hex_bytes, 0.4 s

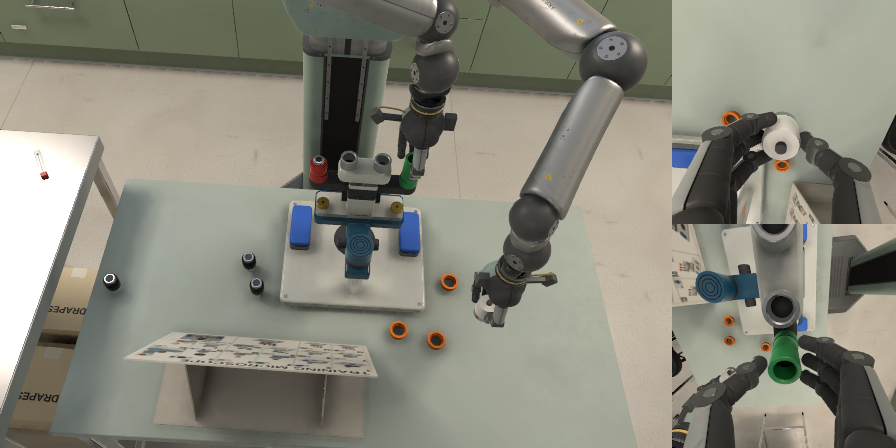R 193 857 697, 2 100 -2, 5 2 100, 39, tips 0 -29 145, 23 25 146, 0 28 147, -23 25 146. L 360 1040 480, 0 100 1, -3 1 -100, 35, tips 0 25 145, 23 -17 145, 0 -28 147, -23 -17 145. Base. Camera 1182, 4 84 54, 100 -5 0

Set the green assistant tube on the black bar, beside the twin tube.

8008008008008008009EA8007E980080081A80D80080080080082880D800800800800800800D63800800800800800800800800800800800800800800800
